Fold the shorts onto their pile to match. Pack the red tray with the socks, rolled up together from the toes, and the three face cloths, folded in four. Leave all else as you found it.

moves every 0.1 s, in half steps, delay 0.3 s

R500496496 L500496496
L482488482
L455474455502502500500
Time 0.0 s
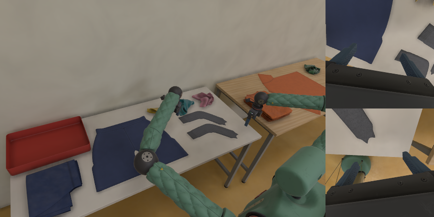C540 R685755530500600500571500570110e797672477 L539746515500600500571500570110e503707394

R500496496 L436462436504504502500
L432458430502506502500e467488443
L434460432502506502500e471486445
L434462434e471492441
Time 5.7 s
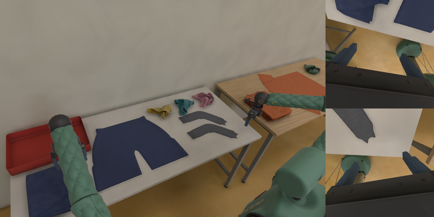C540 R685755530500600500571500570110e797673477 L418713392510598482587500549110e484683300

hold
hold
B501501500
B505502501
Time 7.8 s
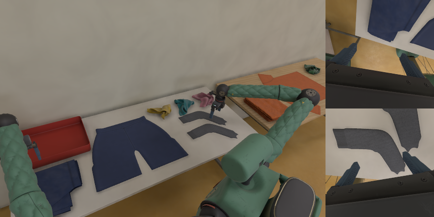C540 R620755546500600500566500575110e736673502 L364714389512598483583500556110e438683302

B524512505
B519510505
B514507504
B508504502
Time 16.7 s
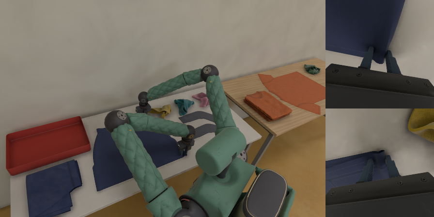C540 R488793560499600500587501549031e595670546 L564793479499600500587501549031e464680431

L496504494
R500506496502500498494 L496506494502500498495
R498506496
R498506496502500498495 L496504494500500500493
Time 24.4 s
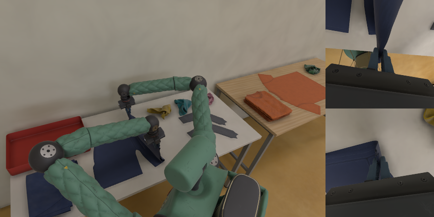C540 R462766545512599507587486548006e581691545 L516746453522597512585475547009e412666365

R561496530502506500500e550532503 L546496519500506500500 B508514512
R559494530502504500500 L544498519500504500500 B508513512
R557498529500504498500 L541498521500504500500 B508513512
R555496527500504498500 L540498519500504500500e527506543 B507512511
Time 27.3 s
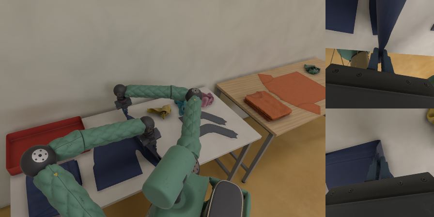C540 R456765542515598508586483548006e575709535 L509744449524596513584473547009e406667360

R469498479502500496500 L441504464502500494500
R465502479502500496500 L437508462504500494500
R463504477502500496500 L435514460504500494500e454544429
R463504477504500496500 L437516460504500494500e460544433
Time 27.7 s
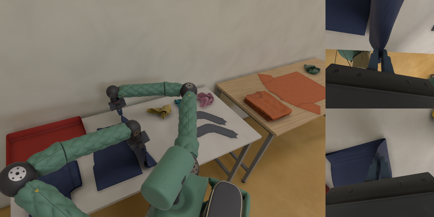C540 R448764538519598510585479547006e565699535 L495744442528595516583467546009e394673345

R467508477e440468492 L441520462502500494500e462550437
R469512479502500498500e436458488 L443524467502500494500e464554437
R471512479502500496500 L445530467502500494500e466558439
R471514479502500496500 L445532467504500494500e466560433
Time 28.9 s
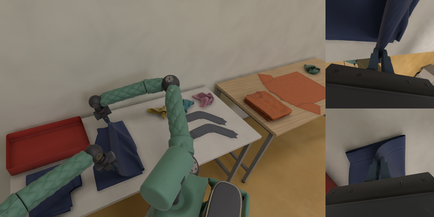C540 R427775526527595515583469546006e534685530 L458764422542588524577452543009e373702302

R480530485504500496500 L465558477504500494500e495568460
R482530488 L469558479504500494500e497562462
R482532490502500496500 L471562479504500494500e499560464
R486530490502500496500 L472558481504500494500
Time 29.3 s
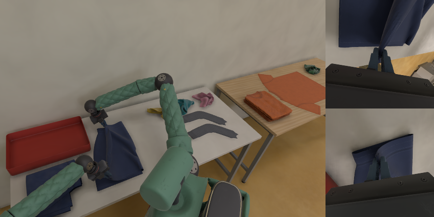C540 R422782523530594516582465546006e523680527 L449776417546585526574447542009e371714291

R490516492 L482534490
L494510494
hold
hold
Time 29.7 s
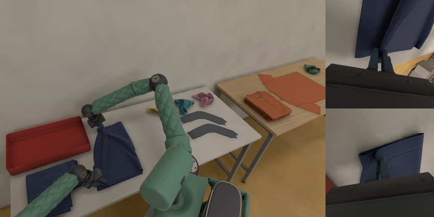C540 R418789522533593518581463545006e514681525 L443789414550582528572443540003e371725283

hold
hold
hold
L500498498
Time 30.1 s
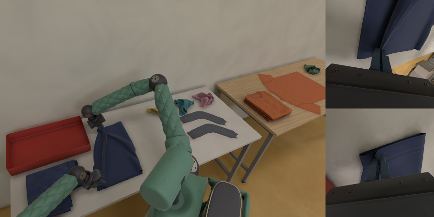C540 R418789522532593518581463545006e514681525 L443789414550582528572443540003e371727282

hold
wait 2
R498496496502500498500 L494498494500500498500
R496498494 L486500488502500498500
R494498492 L482500484502500498500
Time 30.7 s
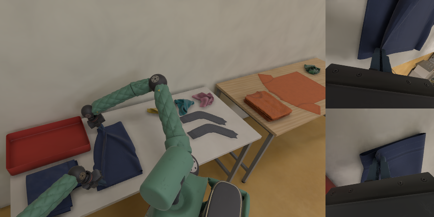C540 R418789522532593518581463545006e514681525 L443789414550582528572443540003e371727282

R494498494502500498500 L484500484502500498500
R496498494 L484500486502500496500
R496500494502500498500 L484500486
R496500494500500498500 L484500484502500496500
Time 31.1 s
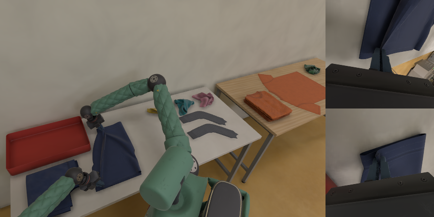C540 R417789521533592519581462545006e512681524 L440790412551581529571441539003e371729278

R494498494500498498500 L486500486
R496498496502498498500 L490500490
hold
hold
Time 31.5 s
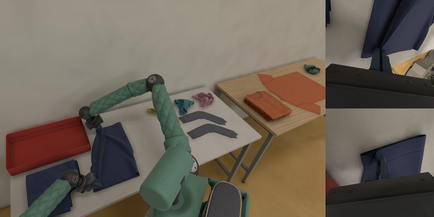C540 R416790520535592519580460545006e509681523 L437790409553579530569439539003e371731273

hold
R502492500500500500504 L502494496500500500507
R502490500500500500514 L500490496500500500517
R502490498 L500490496
R504490498500500500510 L502490498500500500510
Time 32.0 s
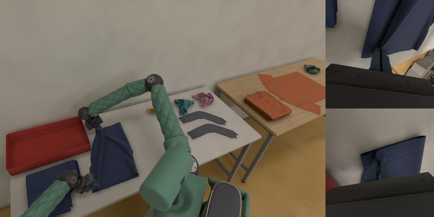C540 R415790520536591520580459545006e508681523 L436790409554579530569438538003e372732272

R504490498 L502488498
R502488498500500500505 L498486498500500500505
R492480492 L486480490
R480472485502500500505 L474472481500500500505e503488480
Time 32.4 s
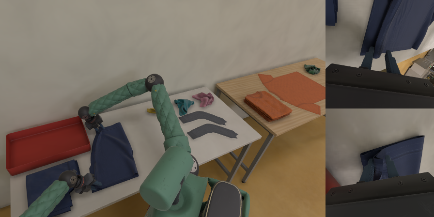C540 R415789520536591520580459545030e508680523 L436789408554579530569438539030e372731271

R474468481 L467466477
R480466483500500502504 L468466481500500502504
R502454486496500506500e512500504 L476456491494500510500
R530440487492500512504 L490442506490500518504
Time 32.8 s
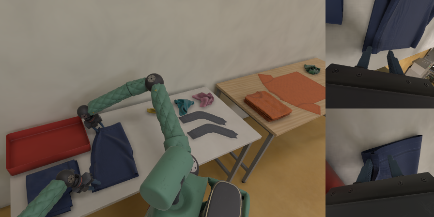C540 R413786519536591520579459545040e507679522 L433785407554579530569438539040e372729268

R546434487492500516500 L498436514487502524500
R548432487492500518504 L498434512487500524504
R544432485492500516500 L494436510487500524500e503420546
R540434483490500514504 L492438510487500524504e507418550
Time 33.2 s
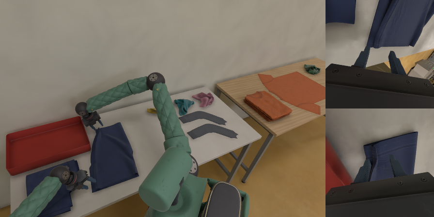C540 R413777516532593518581464546048e513677523 L427776405549583527572444541048e372721268

R540432483490500514500 L492436510485500524500e509422552
R544432485490502516504 L494434510485500524504e511428550
R546430485492502516500 L494434510487500524500e515428548
R542436485492500514500 L496440510487500522500e517432546
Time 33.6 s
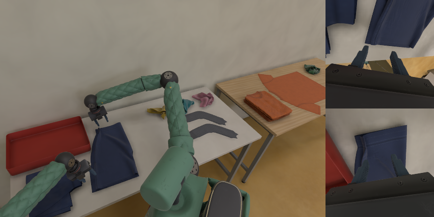C540 R423764513520597512585477548056e532676527 L426763408533592519581461545056e373703277

R526458489 L496460506492500514500
R508484494498500502500 L498484500
L496498496
hold
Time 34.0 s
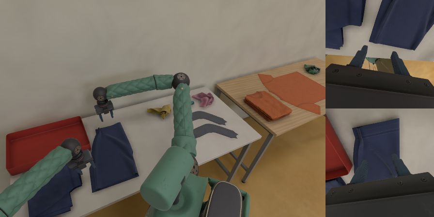C540 R432750511509599505587490548060e551679530 L425750411517598510585480548060e376686286

hold
hold
R506494498 L506496498
R506494498 L506496498
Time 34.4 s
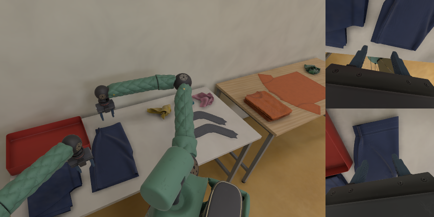C540 R432749510508600504587491549060e552680530 L424749411516598508586482548060e377684287

hold
hold
L502498496
hold
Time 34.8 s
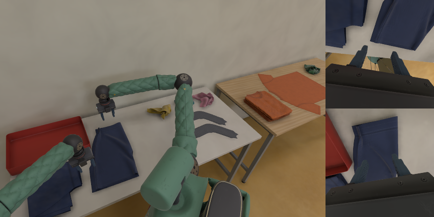C540 R433748510508600504587491549060e553680530 L425748411515598508586483548060e377684287

R502496498
R502490498e488496502 L502490498e498500508
R502480498e488484502 L502480498e498490508
R502468498e486470500 L502468498e498478508
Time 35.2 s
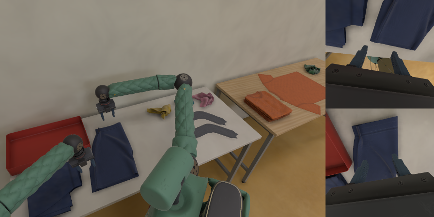C540 R433748510508600504587491549060e553680530 L425749411515598508586482548060e377684287

R502456496e486460500 L502458496e498470508
R500444496e486452500 L500446496e498462508
R500440496e486448498 L500442498e498458508
R502448498e486452498 L502450498e498462508
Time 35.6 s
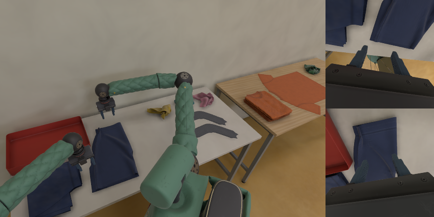C540 R433744510508600504587491549060e553677530 L425744411515598508586482548060e377681287

R502454498e488456500 L502456498e498466508
R502456498e486458500 L500456498e498466508
R500458498e486458500 L500456498e498466508
R500456496e486458500 L502456496e498466508
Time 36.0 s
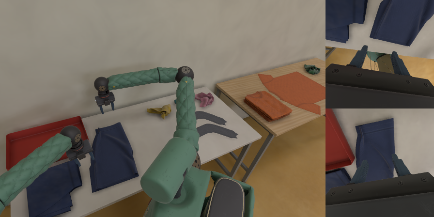C540 R433733510508600504587491549060e553667530 L425733411515598508586482548060e377671287

R502456496e486458500 L502458496e496468508
R502454496e486456500 L502456498e496466508
R502454498e486454500 L502454498e498466508
R502452498e486454500 L502454498e498466508
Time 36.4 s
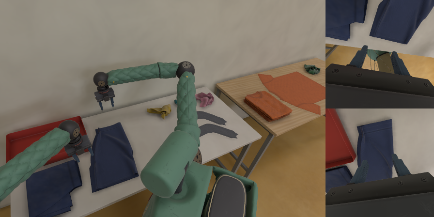C540 R433725510508600504587491549060e553659530 L425725411515598508586482548060e377662287

R502454496e486456500 L502456496e496466508
R502452496e484454500 L500454496e498464508
R502456496e484456500 L500456496e498466508
R500454498e484456500 L502456498e498466508
